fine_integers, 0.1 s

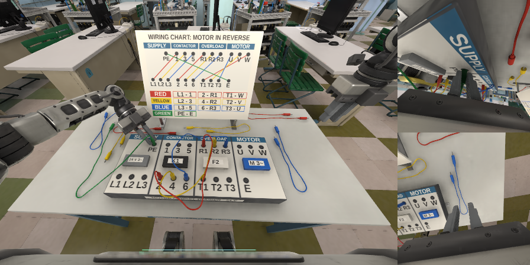R 410 -398 216, 0 1 -100, 0 -100 -1, 21. L 429 187 74, -46 -58 -67, 79 -62 0, 12. Base. Head 0 50. Camera 116 0 494, 64 0 -77, 0 -100 0
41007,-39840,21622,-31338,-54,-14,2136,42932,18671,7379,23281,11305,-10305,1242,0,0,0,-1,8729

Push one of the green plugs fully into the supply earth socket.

41097,-39829,21612,-31339,-54,7,2137,42874,18614,6107,23358,11380,-10171,37,0,-3,-1,-26,8719
